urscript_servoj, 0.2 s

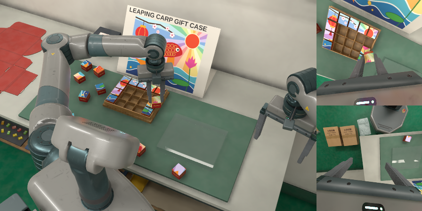R joints 104 35 -84 102 -75 101 -118, 579 -160 1051, 0 0 -100, -12 99 0, 128. L joints 86 58 -82 112 90 -95 -74, 551 337 897, -1 0 -100, 79 -62 0, 35. Torso joints 628. Base. Camera -91 -339 1921, 46 47 -75, 71 -70 -1
servoj([1.8211, 0.6058, -1.4664, 1.7766, -1.3141, 1.7674, -2.0568]) # right
rq_move(0) # right
servoj([1.4944, 1.0173, -1.4268, 1.9566, 1.5653, -1.6596, -1.2987]) # left
rq_move(185) # left
set_torso([0.628])
set_base([0.000, 0.000, 0.0000])

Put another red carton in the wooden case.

servoj([1.4840, 1.0226, -1.4218, 1.8449, 1.5420, -1.6511, -1.8446]) # left
rq_move(194) # left
set_base([0.000, 0.000, -0.0004])
